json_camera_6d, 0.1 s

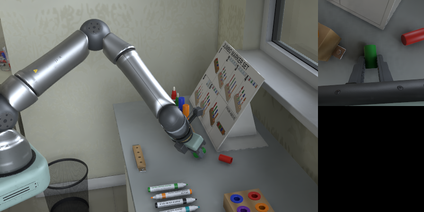R 131 160 1316, 43 55 72, 69 31 -65, 22. Base. Camera 763, -2 -89 -46
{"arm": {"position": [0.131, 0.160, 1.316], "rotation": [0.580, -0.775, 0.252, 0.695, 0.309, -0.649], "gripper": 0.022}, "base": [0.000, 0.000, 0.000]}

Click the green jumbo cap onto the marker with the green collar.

{"arm": {"position": [0.130, 0.137, 1.309], "rotation": [0.555, -0.778, 0.294, 0.712, 0.262, -0.652], "gripper": 0.000}, "base": [0.000, 0.000, 0.000]}
